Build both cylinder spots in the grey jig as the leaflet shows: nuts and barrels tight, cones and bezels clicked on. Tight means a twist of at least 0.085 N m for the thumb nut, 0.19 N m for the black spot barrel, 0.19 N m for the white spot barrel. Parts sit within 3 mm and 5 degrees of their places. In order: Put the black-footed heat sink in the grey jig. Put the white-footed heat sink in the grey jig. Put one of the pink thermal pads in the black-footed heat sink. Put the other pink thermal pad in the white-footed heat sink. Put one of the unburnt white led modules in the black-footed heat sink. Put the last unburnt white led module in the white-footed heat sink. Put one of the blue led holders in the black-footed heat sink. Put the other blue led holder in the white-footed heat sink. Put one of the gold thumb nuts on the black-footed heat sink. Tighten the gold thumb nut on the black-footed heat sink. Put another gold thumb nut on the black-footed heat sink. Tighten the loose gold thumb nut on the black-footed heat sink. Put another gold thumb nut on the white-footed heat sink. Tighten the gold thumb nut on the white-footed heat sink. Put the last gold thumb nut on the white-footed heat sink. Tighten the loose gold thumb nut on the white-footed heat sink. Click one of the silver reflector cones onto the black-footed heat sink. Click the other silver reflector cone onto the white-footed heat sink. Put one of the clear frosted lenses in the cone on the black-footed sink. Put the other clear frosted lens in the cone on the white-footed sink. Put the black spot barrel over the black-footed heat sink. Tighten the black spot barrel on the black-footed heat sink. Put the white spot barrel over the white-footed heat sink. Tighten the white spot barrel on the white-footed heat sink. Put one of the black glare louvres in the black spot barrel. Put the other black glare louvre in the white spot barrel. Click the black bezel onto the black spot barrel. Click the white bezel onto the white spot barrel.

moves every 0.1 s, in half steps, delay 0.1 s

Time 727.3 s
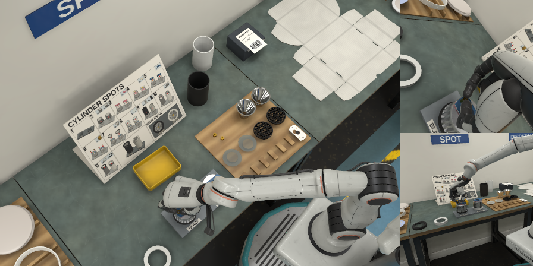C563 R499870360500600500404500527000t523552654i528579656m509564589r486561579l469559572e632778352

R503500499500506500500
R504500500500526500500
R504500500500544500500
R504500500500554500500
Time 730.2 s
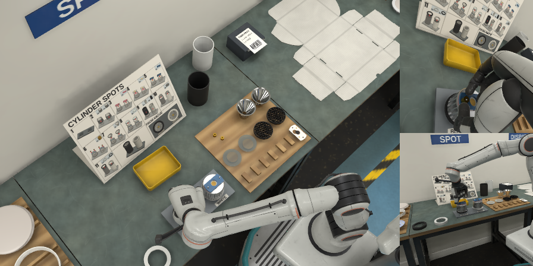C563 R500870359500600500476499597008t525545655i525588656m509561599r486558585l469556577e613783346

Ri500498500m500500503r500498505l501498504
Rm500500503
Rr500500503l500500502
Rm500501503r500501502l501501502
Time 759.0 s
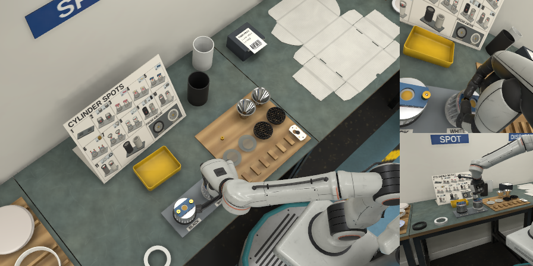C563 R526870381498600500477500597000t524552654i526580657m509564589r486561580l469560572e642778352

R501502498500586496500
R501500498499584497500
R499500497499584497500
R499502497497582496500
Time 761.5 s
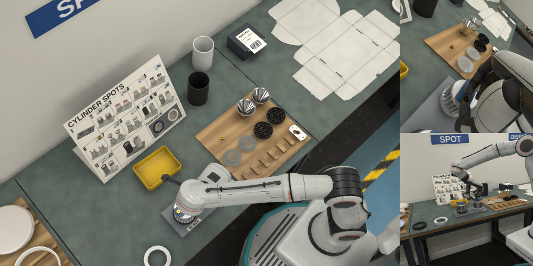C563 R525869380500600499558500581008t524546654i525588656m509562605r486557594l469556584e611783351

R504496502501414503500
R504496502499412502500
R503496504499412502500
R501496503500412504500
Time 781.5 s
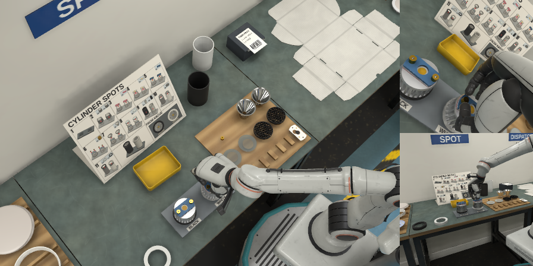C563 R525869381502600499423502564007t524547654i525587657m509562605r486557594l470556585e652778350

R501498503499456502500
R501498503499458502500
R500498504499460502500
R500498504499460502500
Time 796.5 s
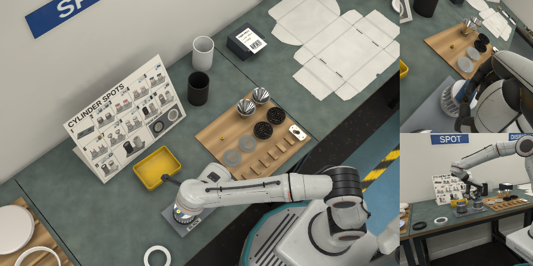C563 R525870380500600499557500582008t524546655i525588657m509561605r486557594l470555584e610784351

R503496504499416502500
R503496504499412502500
R504496502501412503500
R504496502500412504500
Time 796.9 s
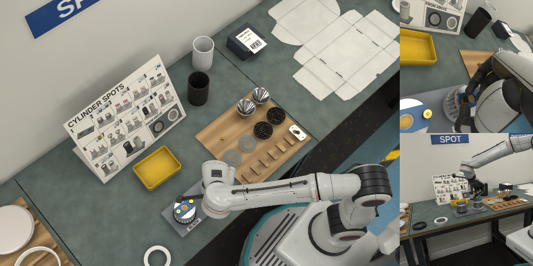C563 R525869381501600499498501600008t524546655i525588657m509561605r486557594l470555585e628779351

R501496503500414504500
R501496503500416504500
R501496503498422504500
R503496504498436504500
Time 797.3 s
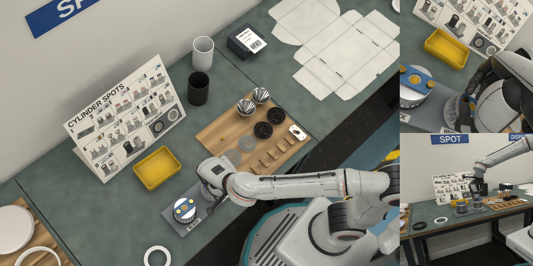C563 R525869381502600499438502578008t524546655i525588657m509561605r486557594l470555585e647778351

R501496503500448504500
R501498503500454504500
R500498504498456504500
R501498503498458504500
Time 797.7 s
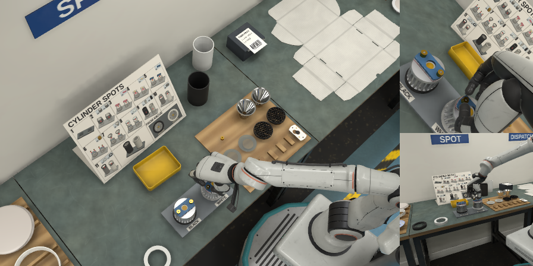C563 R525869381501600500412501547008t524546655i525588657m509561605r486557594l470555585e653779349

R501498503499458502500
R501498503499460502500
R498498504497460501500
R499498502497458501500
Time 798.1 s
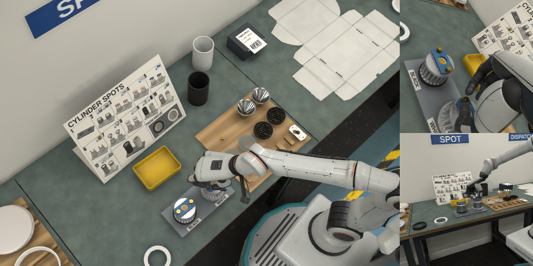C563 R525869381501600500401501516008t524546655i525588657m509561605r486557594l470555585e653778348

R499500502497456501500
R499500502497456501500
R499502502499462502500
R500504500499468502500
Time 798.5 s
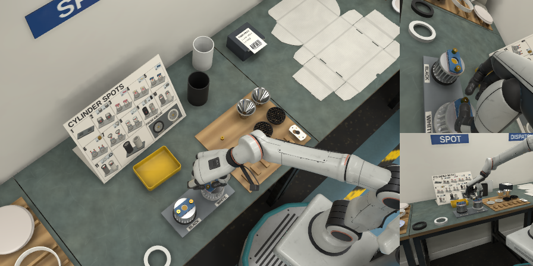C563 R524869382500600500401500483008t524546655i525588657m509561605r486557594l470555585e647778349

R500504500500478500500
hold
R502500501
Ri500499500
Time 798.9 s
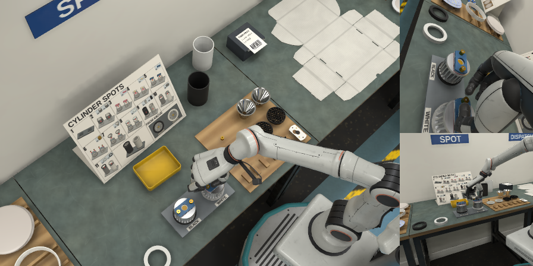C563 R524870381500600501404500470008t524546655i525588657m509561605r486557594l470555585e643778351

Rt500505500i500495500
hold
Rt500504500i500494500
Rt500503500i501494500
Rt500498500i501494500
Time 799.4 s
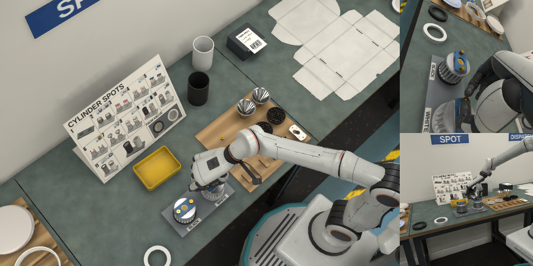C563 R524870381500600500404500471001t524550655i525583657m509561605r486557594l470555585e643778351

Rt501500499i501497498
Rt501504497i501495496m500501497r500501496l500501497
Rt501509496i501493495m500500495r500500496l501500496
Rr500500496l501501496
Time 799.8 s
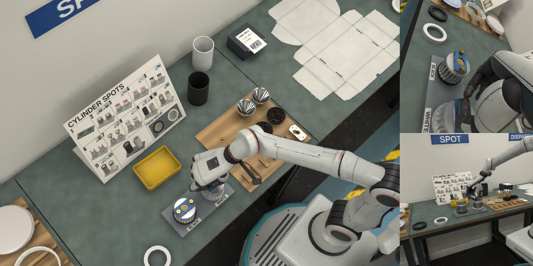C563 R524870381500600500404500471000t525550654i526580657m509562604r486557593l470556584e643778351

Rt501509497i501492496m500500495r500500496l501501496
Rm500500496r500500496
Rm500500496r500501496l500501497
Rm500500496r500501496l500501497
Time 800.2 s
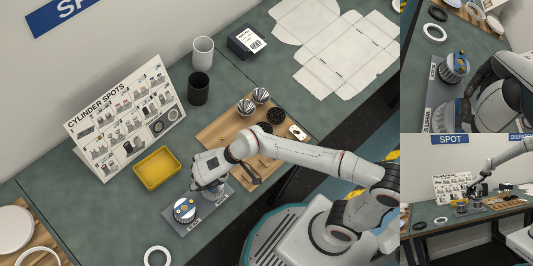C563 R524870381500600500404500471000t524552654i526580656m509562597r486557587l470557578e643778351

R503500499499512502500m500500496r500501496l500501497
R504500500499532502500m500500496r500501496l500501497
R504500500500546500500m500501496l500501497
R504500502500548500500r499502498l500501498
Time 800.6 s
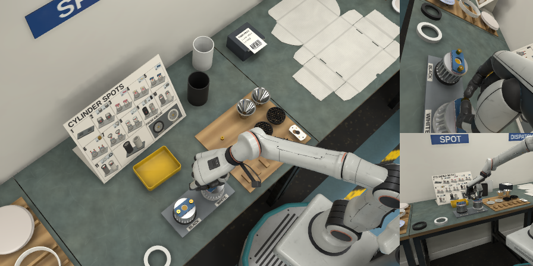C563 R524870381499600500402499482000t524552654i526580656m509562592r486558582l469558575e646778350

R504500500500544500500
R503500499502542501500m500501499r499502498
R503500499502540501500
R503500499502538501500
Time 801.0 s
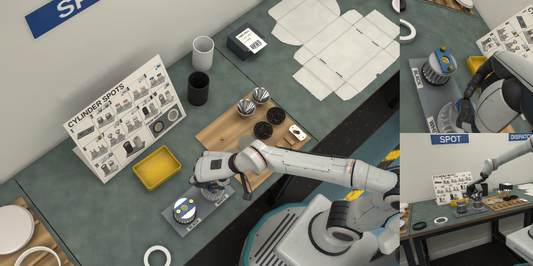C563 R525870382500600499401500517000t524552654i526579656m509563589r486560580l469559573e652778348

R503500499502540501500
R503500499500542500500
R503500499500542500500
R502500501501542498500
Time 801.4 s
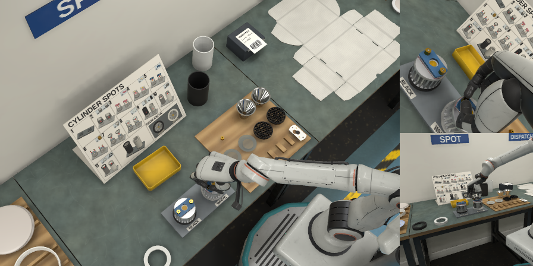C563 R525870382499600499412500547000t524552654i526579656m509564589r485561579l469559572e654779349

R503502499501552498500
R501500498503562499500
R501500498503570499500
R500500500501578498500
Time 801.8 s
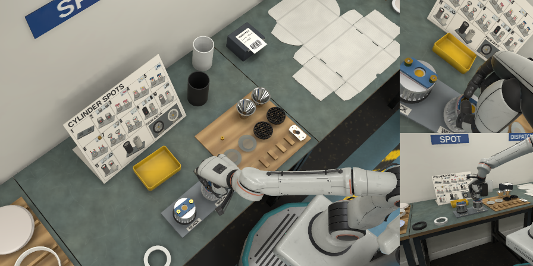C563 R525870382499600499437500577000t524552654i526579656m509564589r485561579l469559572e650778351

R501500498501582498500
R501500498500584496500
R501500498500584496500
R499502497499586497500
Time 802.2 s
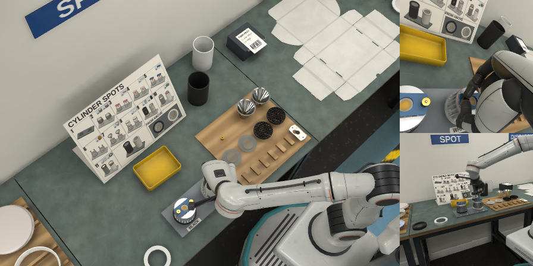C563 R526870381498600500493500600000t524552654i526579656m509564589r485561579l469559572e634778351

R499500497499584497500t503509496
R501500498500584496500
R501500498499568497500
R500502500499536497500
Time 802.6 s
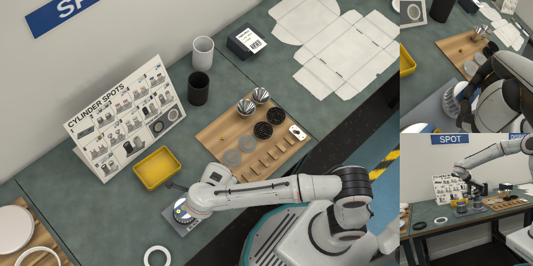C563 R526870380498600500555500584000t524552654i526580656m509564589r485561579l469559572e613782351

Rt501505498i501495498
Rt500501500i500499500
R503500499t500499500i500501500
Rt500498500i500502500
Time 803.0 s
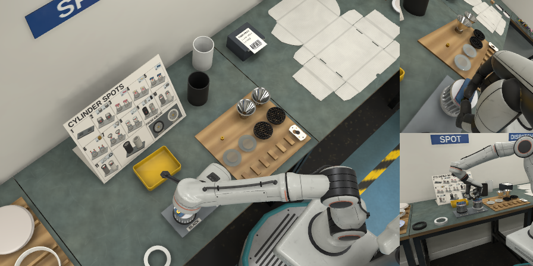C563 R525870380500600500567500574000t524551654i526581657m509564589r485561579l469559572e608784352

Rt500497500
Rt500497500i499502500
Rt500496500i499505499m500499505r500498503l500499502
Ri499506499m500498510r500497509l500499505
Ri499503500m500498511r500499507l500498504
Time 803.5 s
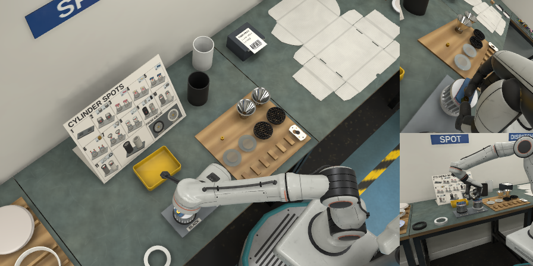C563 R525870380500600500567500574005t524548654i525584657m509563590r486560580l469559573e608784352

Rm500500509r500499504l501498507
Ri500499500m500501506r500500503l501499505
Ri500499500m500500503l500501504
Rm499500502r500500503l501500502
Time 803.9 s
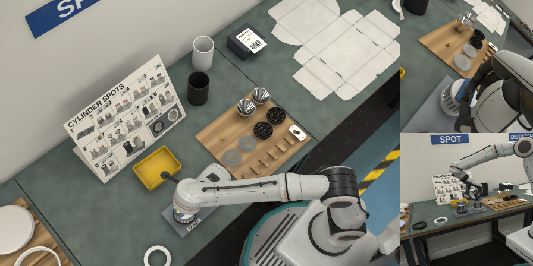C563 R525870380500600500567500574008t524546654i525588657m509562603r486558588l469556581e608784352

Rr500500503l501500502
Rr500500503l501499501
R502496501500492500500l501499501
R502492501498478499500r500499502
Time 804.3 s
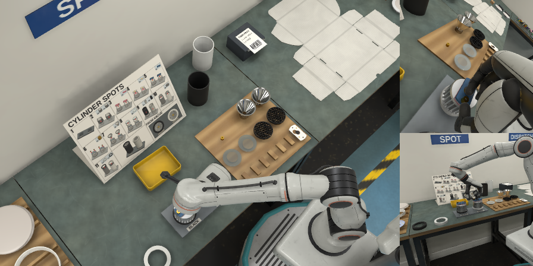C563 R525870380500600500567500574008t524546654i525587657m509561605r486558592l469557583e608784352

R504492502498458499500l500499501
R503494504499434502500
R503496504499418502500
R503496504499414502500
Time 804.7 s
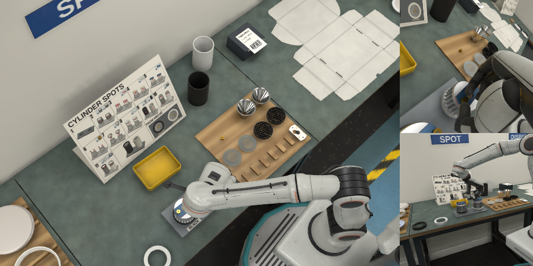C563 R525870380501600499540501592008t524546654i525587657m508561605r486557594l469555585e617781351

R504496502501412503500
R504496502500412504500
R503496504500414504500
R502498505498416504500
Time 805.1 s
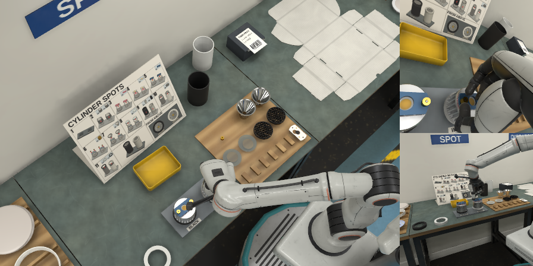C563 R525869381501600499475501597008t524546654i525587657m508561605r486557594l469555585e638778352

R501498503498422504500
R501496503500436504500
R501496503500448504500
R501498503498452504500
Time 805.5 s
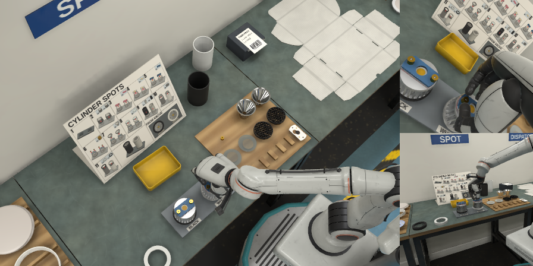C563 R525869382502600499425502567008t524546654i525587657m508561605r486557594l469555585e651778350

R501496503498454504500
R501496503498458504500
R501498503498460504500
R501500503499460502500
